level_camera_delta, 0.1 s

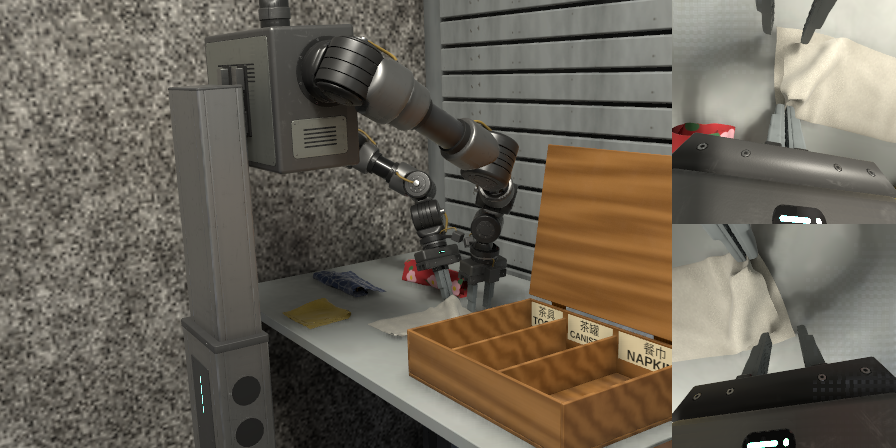R 318 608 1833, -8 99 14, 87 0 49, 37. L 251 604 1918, 18 93 -32, -87 0 -49, 2. Base. Camera 639, -1 21 98, 100 6 0

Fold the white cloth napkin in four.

R503507499500500500500 L500500500500500500498 B500500500
